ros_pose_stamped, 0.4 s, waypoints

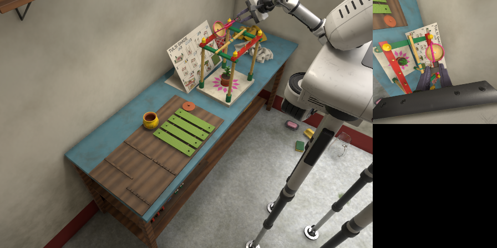R 673 -306 517, 75 -3 -67, 67 -4 75, 21. Base. Camera 155 854 1189, 38 -52 -76, -81 -59 -1
pose: {position: {x: 0.6730, y: -0.3062, z: 0.5167}, orientation: {x: 0.661, y: 0.630, z: 0.285, w: 0.292}}
gripper: {position: 0.0213}
base: {forward: 0.0000, left: 0.0000, turn_left: 0.000}

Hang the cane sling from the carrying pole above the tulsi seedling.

pose: {position: {x: 0.6765, y: -0.3576, z: 0.5006}, orientation: {x: 0.663, y: 0.627, z: 0.281, w: 0.298}}
gripper: {position: 0.0000}
base: {forward: 0.0002, left: 0.0001, turn_left: 0.000}
